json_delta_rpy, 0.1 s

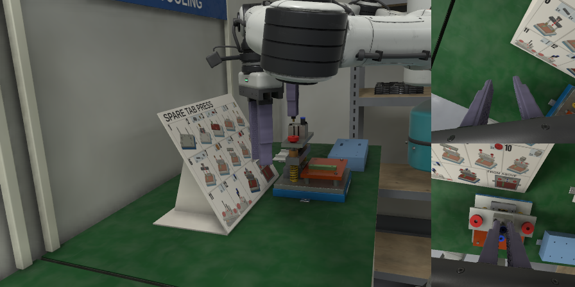R 445 -27 217, 0 0 -100, 22 -98 0, 13. L 360 300 178, 0 0 -100, 75 -67 0, 39. Base. Camera -11 934 370, 59 -78 -22, -80 -60 -6

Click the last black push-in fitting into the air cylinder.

{"right": {"position": {"x": 0.5, "y": 0.2, "z": -1.7}, "grip": 0.00}}
